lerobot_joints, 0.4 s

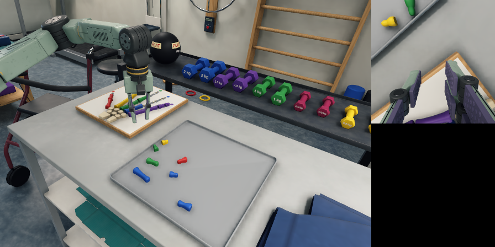R joints -11 107 81 101 72 95 36, 591 -326 87, 0 1 -100, -79 61 0, 30. Torso joints 564. Base. Camera 126 -839 511, 68 48 -55, 60 -80 5
{"j1.pos": -11.0, "j2.pos": 106.8, "j3.pos": 81.4, "j4.pos": 101.0, "j5.pos": 72.1, "j6.pos": 95.3, "j7.pos": 35.8, "grip.pos": 25, "t1.pos": 563.7, "forward.pos": 0.0, "left.pos": 0.0, "turn_left.pos": 0.0}

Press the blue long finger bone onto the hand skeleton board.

{"j1.pos": 1.5, "j2.pos": 109.5, "j3.pos": 84.8, "j4.pos": 99.9, "j5.pos": 69.9, "j6.pos": 91.7, "j7.pos": 9.9, "grip.pos": 25, "t1.pos": 563.7, "forward.pos": 0.0, "left.pos": 0.0, "turn_left.pos": 0.0}
